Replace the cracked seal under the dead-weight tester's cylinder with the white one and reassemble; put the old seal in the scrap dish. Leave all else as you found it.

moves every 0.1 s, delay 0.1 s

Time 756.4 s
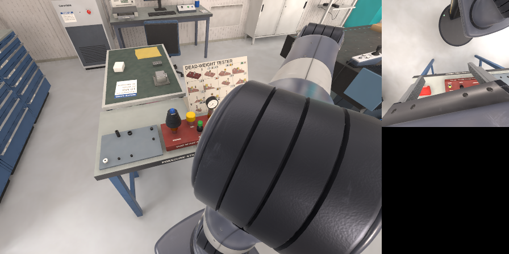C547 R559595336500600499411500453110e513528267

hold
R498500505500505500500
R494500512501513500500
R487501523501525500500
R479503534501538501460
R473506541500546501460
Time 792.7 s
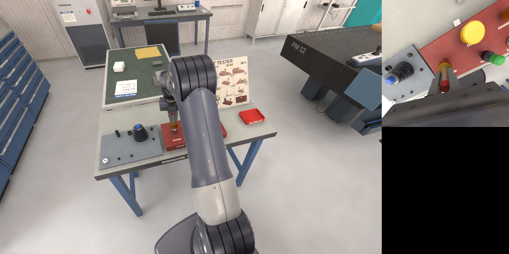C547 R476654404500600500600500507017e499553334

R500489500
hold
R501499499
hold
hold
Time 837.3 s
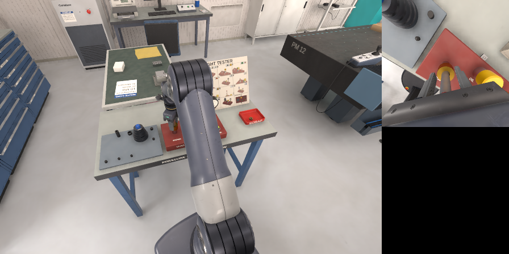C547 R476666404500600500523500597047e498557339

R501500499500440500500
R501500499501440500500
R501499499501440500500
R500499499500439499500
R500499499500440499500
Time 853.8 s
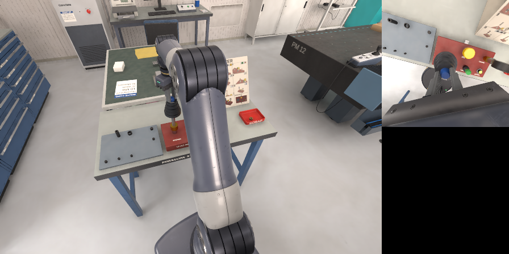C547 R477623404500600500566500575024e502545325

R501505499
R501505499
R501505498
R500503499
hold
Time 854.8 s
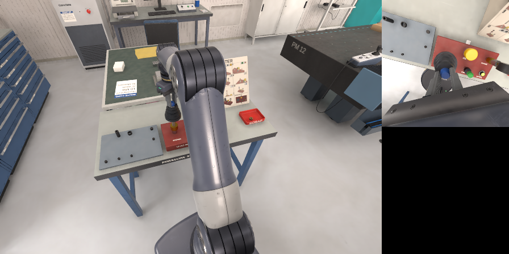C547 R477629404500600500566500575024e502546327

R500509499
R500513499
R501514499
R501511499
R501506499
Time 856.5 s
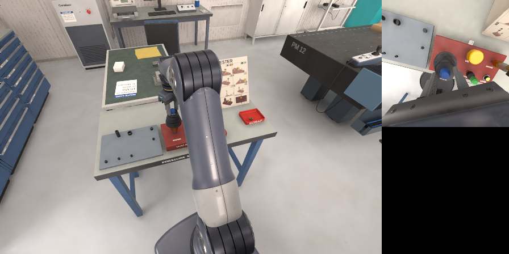C547 R476641404500600500566500575040e500549330

R497477495500499500500
R491468487500497500500
R484465477500495500520
R477467467500493500500
R473471462500492500500
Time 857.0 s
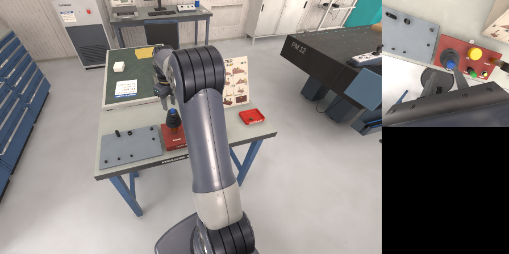C547 R473628399500600500563500578042e500544323

R471475460500491500500
R475481465500491500500
R482488476500493500500
R491493487
R497497494499499501500
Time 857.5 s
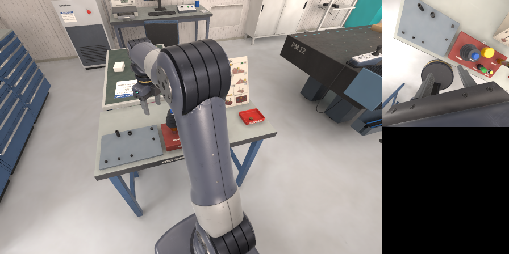C547 R459617381500600501550499587060e499536310

hold
hold
hold
hold
hold
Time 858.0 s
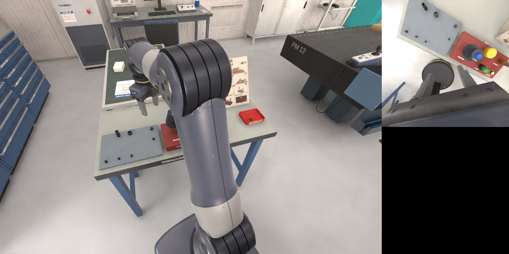C547 R458616380500600500549500587060e499536309

R501499500
hold
hold
hold
hold
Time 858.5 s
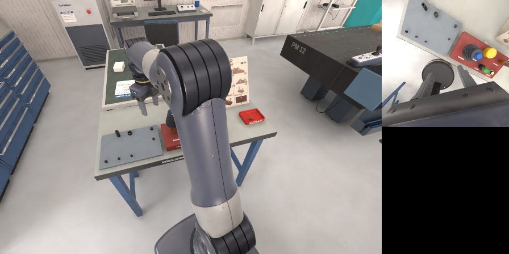C547 R458616380500600500549500587060e499536309

hold
hold
hold
hold
hold
hold
hold
hold
hold
hold
hold
hold
hold
R501500500
done
